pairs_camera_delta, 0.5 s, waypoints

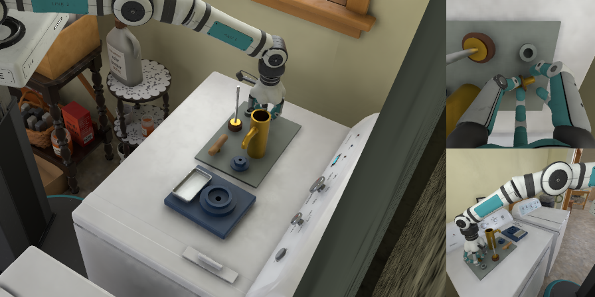R 128 -99 1671, -5 67 74, 99 -3 10, 26, tips 0 -12 147, 37 -12 146, 23 32 146, -7 10 147, -39 -12 146. Base. Camera 1190, 5 -68 -73

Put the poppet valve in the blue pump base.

position x=-3 y=+11 z=-2 grip=+1 thumb thumb_x=+0 thumb_y=+0 thumb_z=-1 index index_x=+0 index_y=+0 index_z=+0 middle middle_x=+0 middle_y=+0 middle_z=+0 ring ring_x=-1 ring_y=+0 ring_z=-1 little little_x=+0 little_y=+0 little_z=+0 | base forward=+0 left=+0 turn_left=+0.0
